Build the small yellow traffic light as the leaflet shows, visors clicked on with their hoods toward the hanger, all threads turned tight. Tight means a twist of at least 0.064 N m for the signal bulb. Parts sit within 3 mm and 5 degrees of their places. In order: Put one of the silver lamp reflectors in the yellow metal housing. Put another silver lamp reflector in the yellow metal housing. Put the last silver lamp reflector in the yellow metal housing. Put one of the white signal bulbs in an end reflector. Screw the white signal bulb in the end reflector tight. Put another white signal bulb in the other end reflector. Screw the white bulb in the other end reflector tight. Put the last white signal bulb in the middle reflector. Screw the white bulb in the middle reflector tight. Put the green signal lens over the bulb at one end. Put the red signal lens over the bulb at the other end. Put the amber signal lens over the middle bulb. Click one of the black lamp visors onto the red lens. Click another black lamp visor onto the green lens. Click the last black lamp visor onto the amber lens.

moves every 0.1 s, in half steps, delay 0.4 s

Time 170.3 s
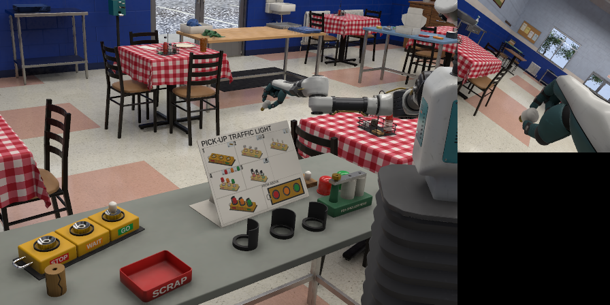C522 R540633712450581531442442558011t515529624i515564625m506545562r490542556l478542551e662622666

R518498502
hold
R521498506500502502500
hold
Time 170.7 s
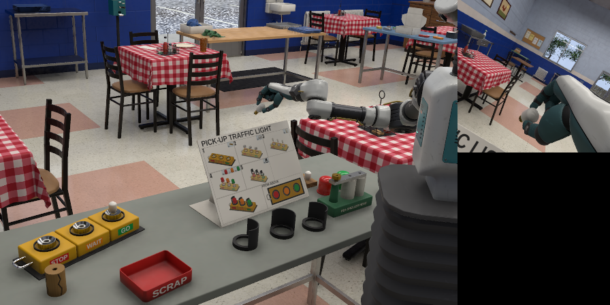C522 R535632700444579524443442558011t515529624i515564625m506545562r490542556l478542551e660628662

hold
hold
hold
hold
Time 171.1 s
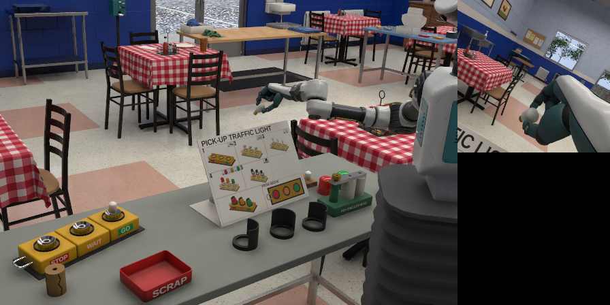C522 R535632700444579524442442557011t515529624i515564625m506545562r490542556l478542551e660628663

R521498506
hold
R521498506
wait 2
B501501500
B505503502
B510506504
R515498504498504502500 B515509506
B520513508
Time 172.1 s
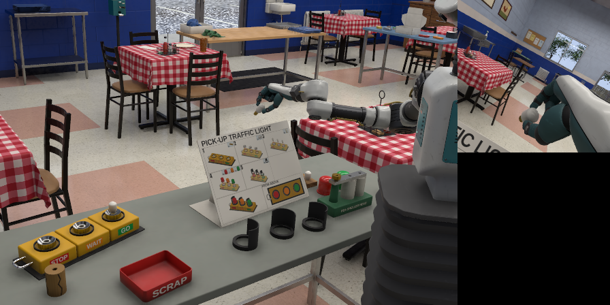C522 R535633700444579524442442557011t515529624i515564625m506545562r490542556l478542551e660627663

R514500502502502500500 B525516510
R514498500 B529519511
R514498502502500500500 B533521512
B536524513
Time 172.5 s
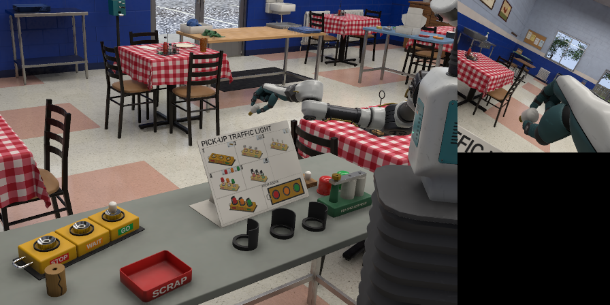C522 R527632695443579522442442558011t515529624i515564625m506545562r490542556l478542551e651628660

R502500504 B538526514
R496502500 B541529516
R493502495 B544530517
R487502493 B546530518
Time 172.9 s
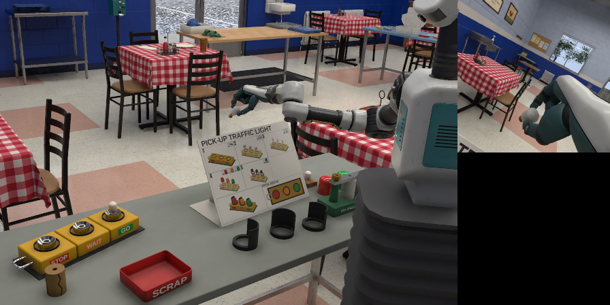C522 R507632685442579520440442554011t515529624i515564625m506545562r490542556l478542551e629630653

R485502494500498500500 B548530520
R486502498 B549530520
B549530519
B548529519
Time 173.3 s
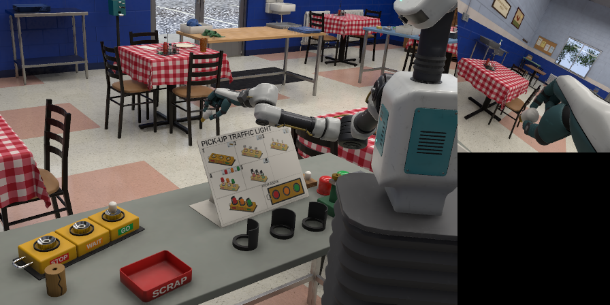C522 R484632670441579518438442552011t515529624i515564625m506545562r490542556l478542551e607634642

B546529519
B544528518
B541527516
B539525515
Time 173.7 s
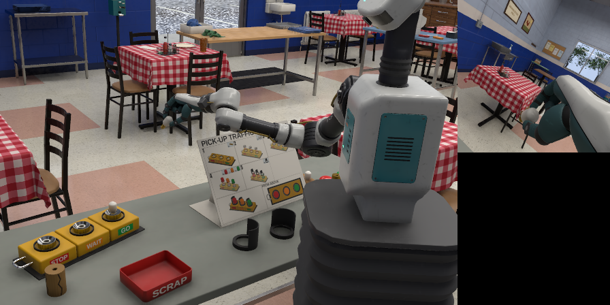C522 R448633649440579513434442548011t515529624i515564625m506545562r490542556l478542551e570636625

B536523514
B532520513
B527517511
B523515509
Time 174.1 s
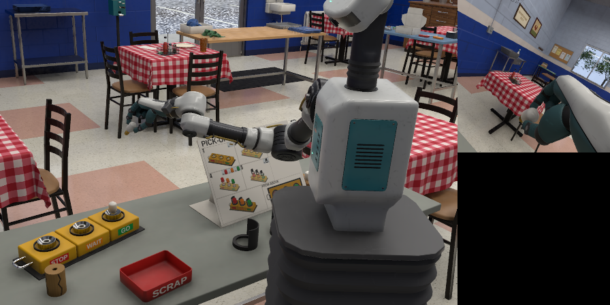C522 R423633630439579511432442544011t515529624i515564625m506545562r490542556l478542551e546636613

B519512507
B514509505
B509505503
hold
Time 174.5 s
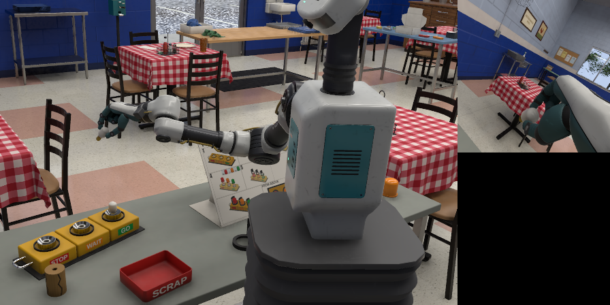C522 R407633617439579508430442542011t515529624i515564625m506545562r490542556l478542551e530636604

hold
hold
hold
hold
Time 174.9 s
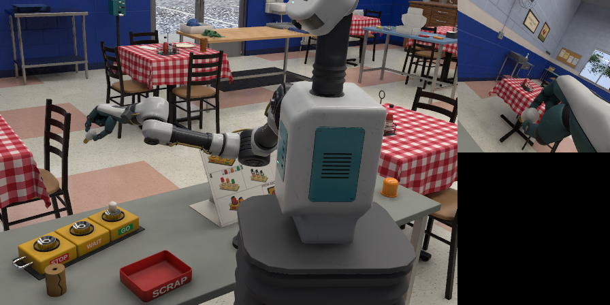C522 R401633612439579508430442541011t515529624i515564625m506545562r490542556l478542551e525636601

hold
hold
hold
hold
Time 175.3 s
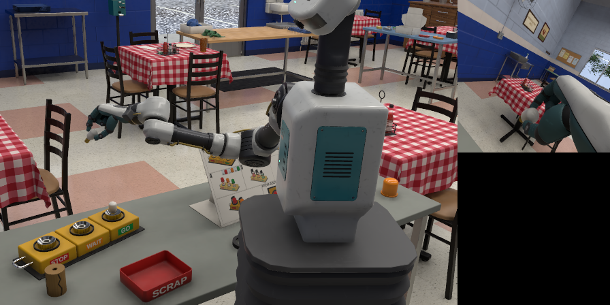C522 R402633613439579508430442541011t515529624i515564625m506545562r490542556l478542551e525636601

R494510481498498500500
R486526461498496500500
R473538435496492500500
R462542416496490500500
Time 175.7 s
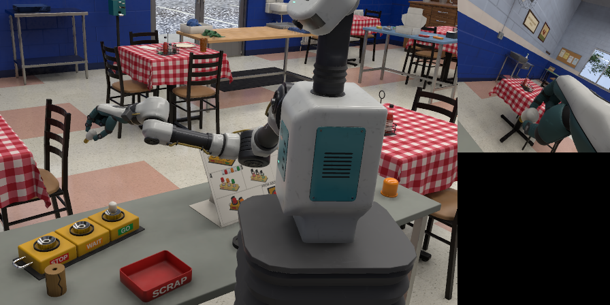C522 R402633613439579508430442541011t515529624i515564625m506545562r490542556l478542551e525636601

R455532400494490501500
R452518393492490499500
R449510389492488497500
R452518393495488491500
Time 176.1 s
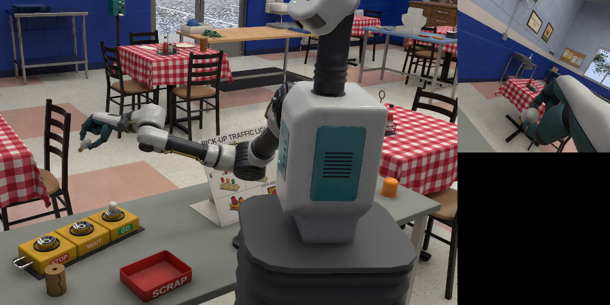C522 R398639604439579504428443540011t515529624i515564625m506545562r490542556l478542551e521643593

R458548412499492474500
R466578433503496457500
R472596451506496447500
R475602458508496445500
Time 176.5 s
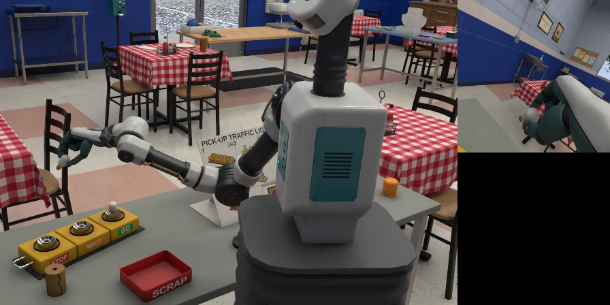C522 R386645580441581494424447536011t515529624i515564625m506545562r490542556l478542551e506653566

R478598462508498447500
R482590464509498453500
R487576471508498463500
R494564481505500475500
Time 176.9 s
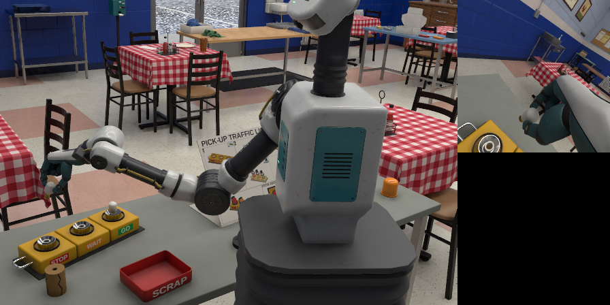C522 R381661570467594495410470533011t515529624i515564625m506545562r490542556l478542551e496650554

R499548490503500488500
R502532498
R502514500
hold
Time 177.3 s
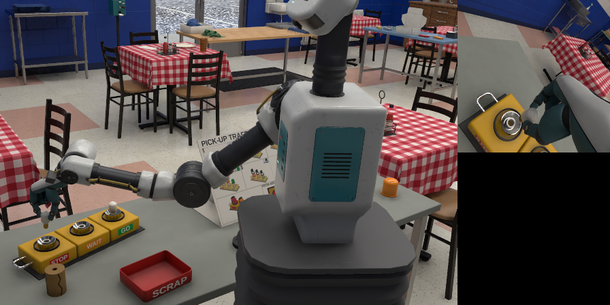C522 R378681563498600500405499531011t515529624i515564625m506545562r490542556l478542551e481639543

hold
hold
hold
hold
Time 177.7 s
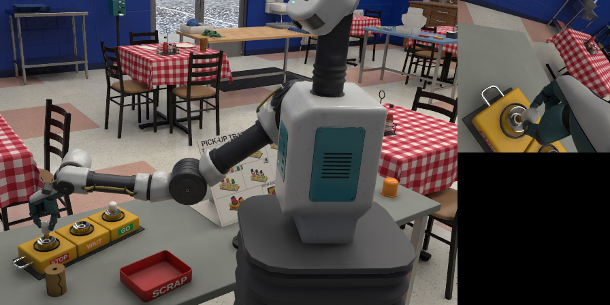C522 R378686563500600500405500531011t515529624i515564625m506545562r490542556l478542551e481638543

R502492498
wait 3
R502496498
R502502496
R502506496
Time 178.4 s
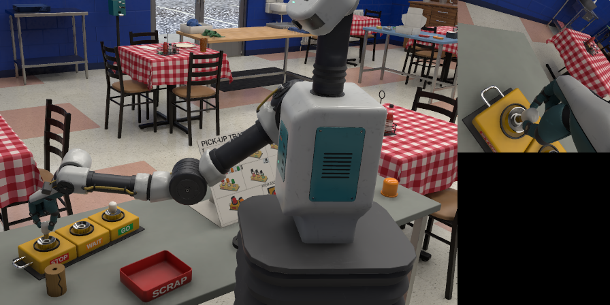C522 R378686563500600500405500531011t515529624i515564625m506545562r490542556l478542551e481638543

R502508496
R502506498
R502508498
R502510498
R502508498
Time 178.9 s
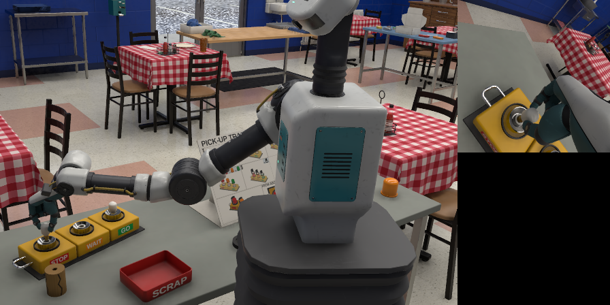C522 R378687563500600500405500531011t515529624i515564625m506545562r490542556l478542551e480637542

hold
R504496498
hold
hold
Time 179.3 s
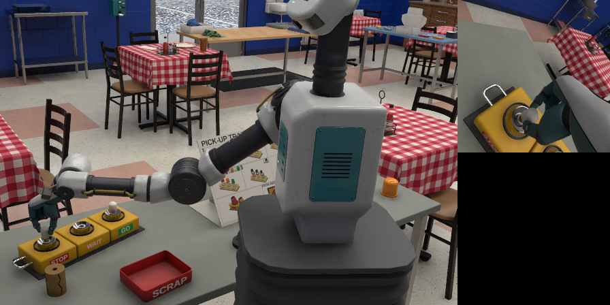C522 R378690563500600500405500531011t515529624i515564625m506545562r490542556l478542551e480637542

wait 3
Rt501511497m500500501r500500501
Rt500500499i500500499m500500502l500500501
Rt500495500i500505500r500499502l500499502
Rt496496500i504504500m500500503r500499502
Rt490499500i510501500r500499503l501499502
Rt486504500i514496500m500499502l501500502
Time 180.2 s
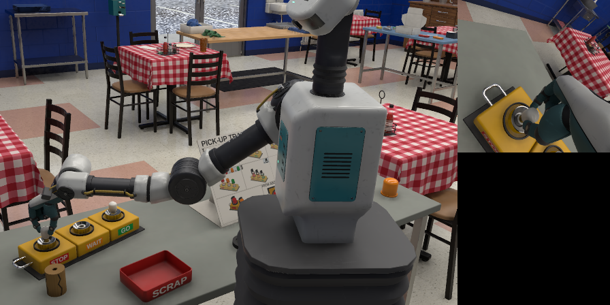C522 R378689563500600500405500531010t515530624i515565625m506545563r490542556l478542551e480637542

Rt487507500i513493500m500500502r500500502
Rt494508500i506492500
Rt502511500i498490499r500500501l500500501
Rt508513499i493487497m500500501
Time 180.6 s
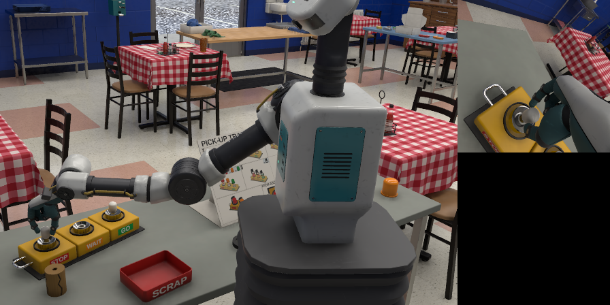C522 R378690563500600500405500531015t509526624i522568625m506545566r490541559l478540553e480637542

Rt511509499r500500501
Rt511508499i496492497
Ri495493497m500500501
Rt511508498
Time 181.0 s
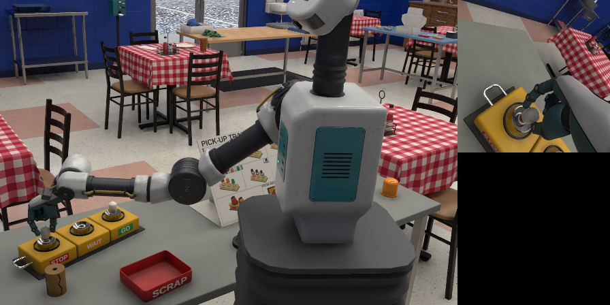C522 R378690563500600500405500531002t501535624i528558624m506545567r490541561l478541555e480637542

Rt511509497i494493496l501500501
Rt512510496i494492496
Rt512511496i494491496
Ri495490496
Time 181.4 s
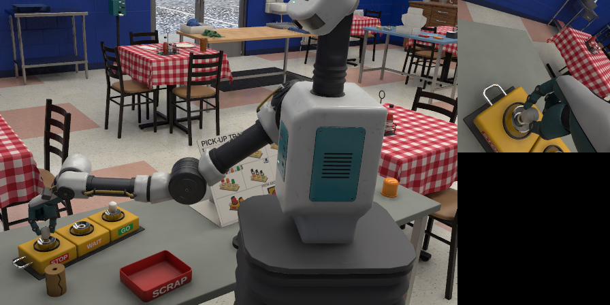C522 R378689563500600500405500531005t504533625i526560625m506545568r490541561l478541555e480637542

Rt509513496i496489496
Rt503500500i496501500
Rt502498499i498503500r500500501
Rt501496499i500505500
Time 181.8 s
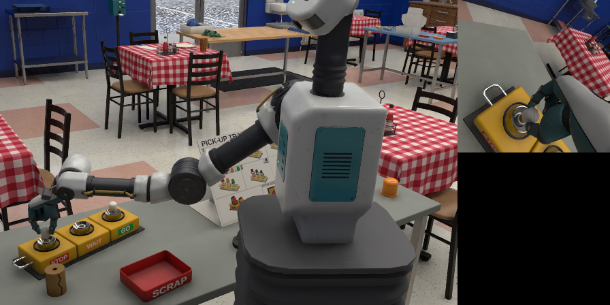C522 R378690563500600500405500531009t511530624i520563625m506545569r490541562l479541556e480637542

Rt499497500i502504500
Rt493499500i507501500
Rt487503500i512497500
Rt485507500i514493500
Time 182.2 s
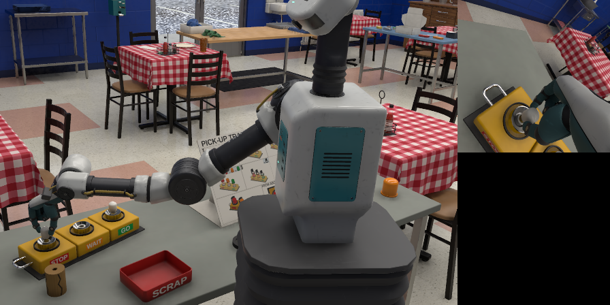C522 R378690563500600500405500531014t515527624i515567625m506545569r490541562l479541556e480637542

Rt490508500i509492500
Rt499509500i502491499
Rt507512499i495488497
Rt510513498i493487496
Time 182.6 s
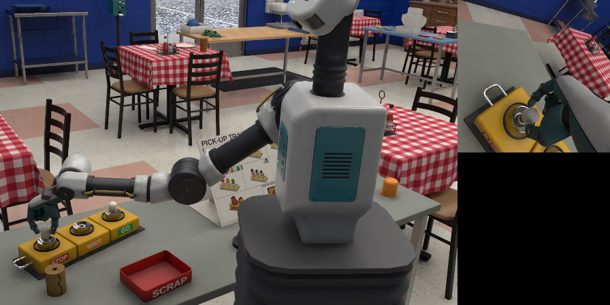C522 R378690563500600500405500531014t506527624i525567625m506545569r490541562l479541556e480637542

Rt511508499i495492497
Ri495493498
Rt511507498i494493497
Rt512508498i494493497
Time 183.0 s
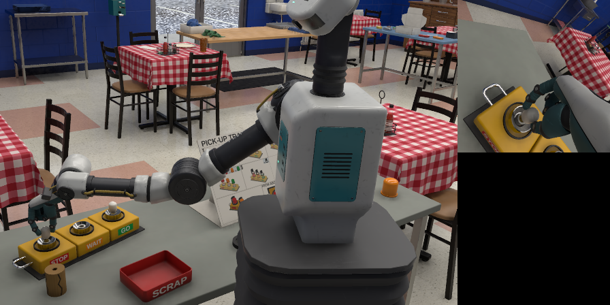C522 R378690563500600500405500531001t501535624i528557624m506545569r490541562l479541556e480637542

Rt512509497i494493496
Rt512511496i494492496
Rt512512496i495491496
Ri496489497
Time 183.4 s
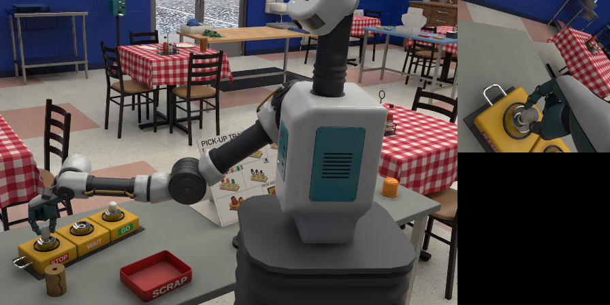C522 R378689563500600500405500531006t505532624i525560625m506545569r490541562l479541556e480637542

Rt508513496
Rt502499499i497502500
Rt501496499i499504499
Rt499495499i500505499
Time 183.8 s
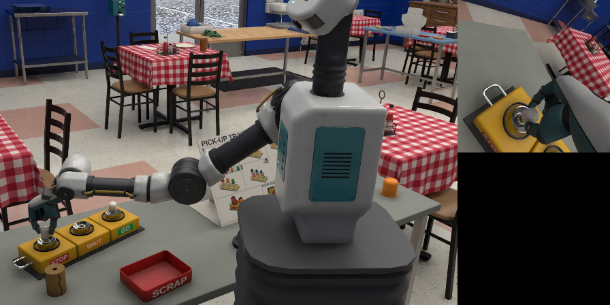C522 R378690563500600500405500531010t513530624i517564625m506545569r490541562l479541556e480637542

Rt495497500i505503500
Rt489501500i511499500
Rt485506500i514494500
Rt487508500i512493500
